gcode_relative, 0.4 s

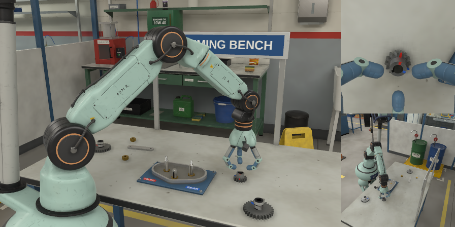R 489 -259 49, -1 1 -100, -1 100 1, 42, tips 0 -30 133, 25 14 132, -25 14 132. Base. Camera -507 -695 581, 77 57 -29, 59 -80 -2

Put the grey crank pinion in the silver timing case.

G91 G1 X0.0 Y0.7 Z-28.4 A0.0 B0.0 C0.3 S41.5
M100 (index) 1.3 0.7 1.7
M100 (middle) -1.0 0.5 1.1
